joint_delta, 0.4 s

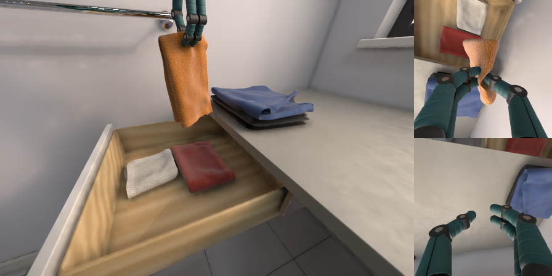R joints 103 76 -57 127 95 -96 32, 433 -194 1015, 23 -2 -97, 71 69 15, 24, tips 0 -21 145, 12 20 146, -12 20 146. L joints 116 58 -76 92 -90 96 112, 566 169 1011, 18 15 -97, 59 78 23, 2, tips 0 8 145, 12 -11 146, -12 -10 146. Torso joints 425. Base. Head 14 32. Camera 189 22 980, 83 21 -52, 25 -97 0

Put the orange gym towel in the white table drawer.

R500500500500500500500501t500500500i500500500m500500500 L457502467513410442390498t500470480i500523488m500524488 B500500500 E500500
